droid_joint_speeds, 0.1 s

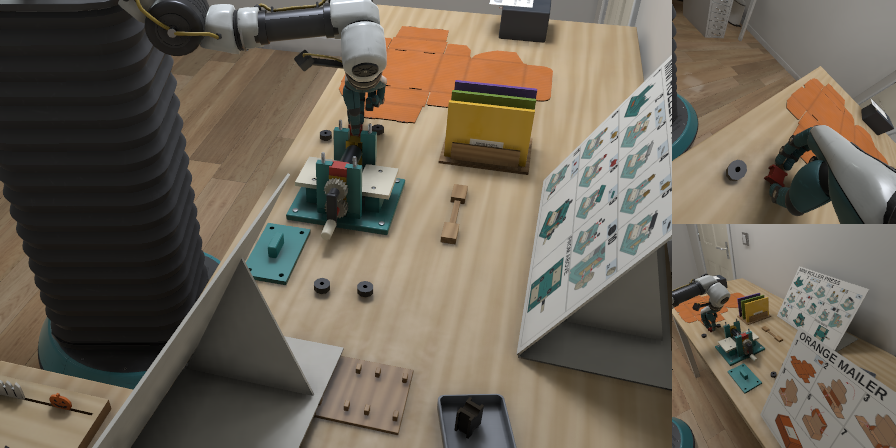R joints 38 -1 58 36 -93 -85, 535 -122 23, 0 0 -100, 3 100 0, 25, tips 15 27 124, 24 67 125, 6 67 126, -10 41 66, -21 39 59. Torso joints 428. Base. Camera 522 -1341 720, -2 79 -61, 100 1 -1

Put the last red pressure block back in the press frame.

[0.01, 0.00, -0.07, 0.00, 0.05, -0.03, 0.83, 0.001, 0.021, 0.000, 0.000, -0.022, 0.001, 0.000, -0.027, 0.001, 0.000, 0.000, 0.000, 0.000, 0.000, 0.000, 0.000, 0.000, 0.000, 0.00]
